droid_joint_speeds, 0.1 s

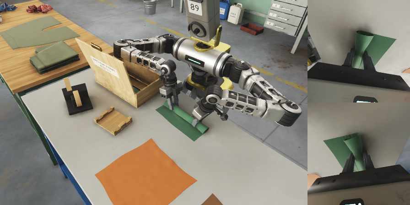R joints 99 21 -90 121 94 -74 17, 311 33 22, 3 27 -96, -99 11 0, 27. L joints 85 65 -75 129 -76 87 -33, 329 185 22, -4 -26 -97, 99 -12 -1, 27. Torso joints 229. Base. Camera 1009 524 780, -56 -51 -66, -67 74 0

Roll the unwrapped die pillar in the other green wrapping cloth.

[0.00, 0.00, 0.00, 0.00, 0.00, 0.00, 0.00, 0.80, -0.01, 0.00, 0.01, 0.01, 0.01, 0.00, 0.00, 0.62, 0.000, 0.000, 0.000, 0.00]
